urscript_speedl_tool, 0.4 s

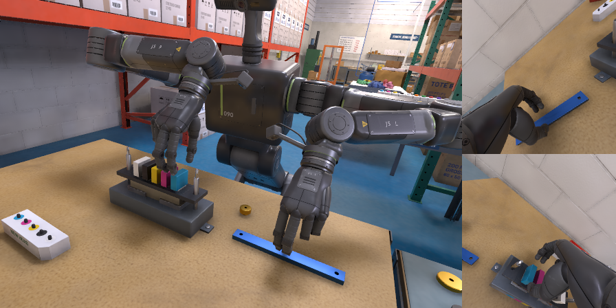R -84 224 483, 0 100 0, -46 0 -89, 48, tips 15 15 124, 24 78 125, 6 78 125, -10 40 66, -22 39 60. L 135 318 388, -1 100 -1, 46 2 89, 31, tips 15 -24 124, 24 -70 125, 6 -70 125, -10 -41 59, -22 -39 53. Base. Camera 1161, 3 38 93, 100 -9 0

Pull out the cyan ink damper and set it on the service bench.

speedl(in_tool([0.000, 0.000, 0.000, 0.00, 0.00, 0.00]), a=5) # right
rq_move(128) # right
set_thumb([0.000, 0.000, 0.000]) # right
set_index([0.000, 0.000, 0.000]) # right
set_middle([0.000, 0.000, 0.000]) # right
set_ring([0.000, 0.000, 0.000]) # right
set_little([0.000, 0.000, 0.000]) # right
speedl(in_tool([0.000, 0.000, -0.002, 0.00, 0.00, 0.00]), a=5) # left
rq_move(170) # left
set_thumb([0.000, 0.000, 0.000]) # left
set_index([0.000, 0.000, 0.000]) # left
set_middle([0.000, 0.000, 0.000]) # left
set_ring([0.000, 0.000, 0.012]) # left
set_little([-0.001, 0.000, 0.004]) # left
set_base([0.000, 0.000, 0.000])
